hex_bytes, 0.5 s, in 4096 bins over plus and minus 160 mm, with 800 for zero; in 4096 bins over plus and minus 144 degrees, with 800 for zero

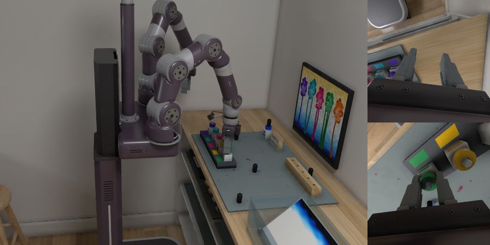R 223 811 1614, 0 100 0, 27 0 96, 30. L 39 694 2038, 0 100 0, 28 0 96, 46. Base. Camera 898, 2 40 92, 100 -4 0

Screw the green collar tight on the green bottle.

80080080080080080090480080080080080080081C800800800
